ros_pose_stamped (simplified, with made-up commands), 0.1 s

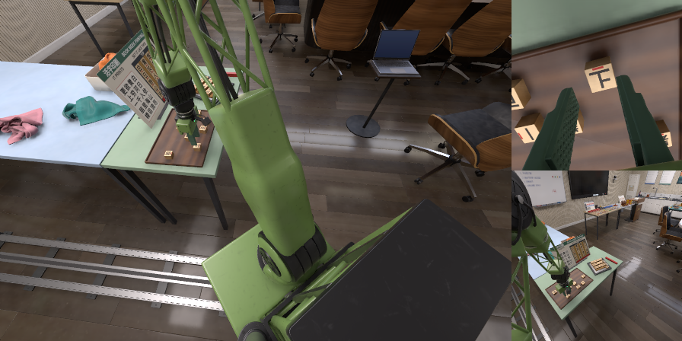R 619 29 55, 1 0 -100, -77 64 -1, 37. Base. Camera -1 154 669, 47 -33 -82, -57 -82 0
pose: {position: {x: 0.6189, y: 0.0286, z: 0.0549}, orientation: {x: -0.426, y: 0.905, z: -0.002, w: 0.003}}
gripper: {position: 0.0371}
base: {forward: 0.0000, left: 0.0000, turn_left: 0.000}

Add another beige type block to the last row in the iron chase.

pose: {position: {x: 0.6166, y: 0.0305, z: 0.0525}, orientation: {x: -0.435, y: 0.901, z: 0.002, w: 0.000}}
base: {forward: 0.0000, left: 0.0001, turn_left: 0.000}
